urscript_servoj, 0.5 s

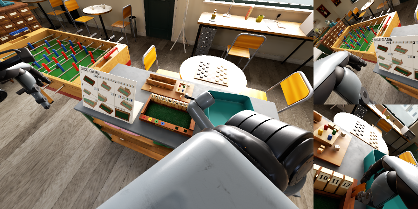R joints -32 16 11 124 -12 -78 65, 301 -506 98, -1 0 -100, 32 -95 0, 8, tips 18 30 123, 25 64 125, 6 45 63, -14 43 56. L joints 60 65 -39 134 61 -98 72, 515 123 437, 0 0 -100, -100 0 0, 96, tips 17 13 122, 29 -106 123, 6 -107 125, -18 -107 121. Torso joints 802. Base. Head -34 54. Camera 110 -41 707, 49 -33 -81, -56 -83 0
servoj([-0.5622, 0.2785, 0.1884, 2.1577, -0.2059, -1.3668, 1.1274]) # right
rq_move(234) # right
set_thumb([0.018, 0.030, 0.123]) # right
set_index([0.025, 0.064, 0.125]) # right
set_middle([0.006, 0.045, 0.063]) # right
set_ring([-0.014, 0.043, 0.056]) # right
servoj([1.0492, 1.1310, -0.6792, 2.3378, 1.0690, -1.7017, 1.2608]) # left
rq_move(0) # left
set_thumb([0.017, 0.013, 0.122]) # left
set_index([0.029, -0.106, 0.123]) # left
set_middle([0.006, -0.107, 0.125]) # left
set_ring([-0.018, -0.107, 0.121]) # left
set_torso([0.802])
set_base([0.000, 0.000, 0.0000])
set_head([-0.5938, 0.9432])

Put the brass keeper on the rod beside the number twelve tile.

servoj([-0.5367, 0.2979, 0.1540, 2.1294, -0.2459, -1.3998, 1.1166]) # right
rq_move(255) # right
set_thumb([0.021, 0.047, 0.118]) # right
set_index([0.024, 0.046, 0.119]) # right
servoj([1.0514, 1.1285, -0.6812, 2.3342, 1.0687, -1.7021, 1.2598]) # left
